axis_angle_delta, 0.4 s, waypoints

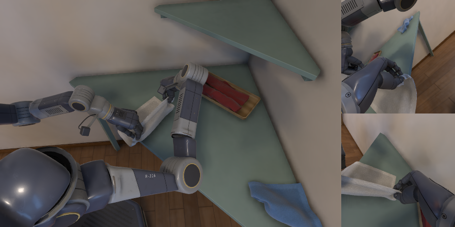R 570 -178 113, -9 6 -99, 50 86 0, 0, tips 13 39 125, 25 47 125, 1 50 126, -10 43 56, -22 41 51. L 381 -126 79, 5 -13 -99, -33 93 -14, 0, tips 19 -43 124, 24 -60 124, 5 -52 126, -10 -43 56, -22 -42 51. Base. Camera 89 -462 776, 51 29 -81, 44 -90 -5

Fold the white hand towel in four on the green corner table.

right position: 0.8 1.9 -0.8; rotation: 0.17 0.80 -0.57 0.4; gripper: 0.0; thumb: 0.5 2.4 -1.0; index: -0.5 -0.9 -0.5; middle: 0.4 -1.2 -0.7; ring: 0.0 0.0 0.0; little: 0.1 -0.1 0.0
left position: 0.4 1.4 -0.4; rotation: -0.29 0.92 -0.28 0.1; thumb: -0.1 -2.0 -0.9; index: -0.1 0.7 -0.2; middle: 0.0 1.1 -0.6; ring: 0.0 0.0 0.0; little: 0.0 0.0 0.0
base: 0.0 0.0 0.0
